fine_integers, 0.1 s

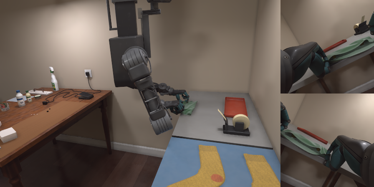R 312 22 7, 63 -5 -78, 75 -26 61, 0, tips 17 37 106, 19 50 108, 7 45 63, -10 43 56. L 383 202 8, 52 -35 -78, -74 27 -61, 0, tips 17 -36 106, 20 -49 107, 7 -45 63, -10 -43 56. Base. Camera 96 -1162 561, -4 95 -32, 100 2 -8
31176,2157,725,20834,15703,6915,0,1713,3739,10636,1942,4972,10764,667,4480,6264,-1003,4297,5556,38310,20165,793,-15214,22897,-8953,0,1728,-3624,10638,1962,-4861,10689,665,-4500,6277,-992,-4329,5556,0,0,0

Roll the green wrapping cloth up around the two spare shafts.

30956,2197,1209,21550,15834,6476,20,1834,4598,10183,2114,4204,10299,665,4480,6303,-1000,4278,5577,38393,19984,1679,-15251,23681,-8408,3,1899,-4442,10203,2149,-4098,10160,662,-4509,6279,-991,-4338,5559,-2,-14,1
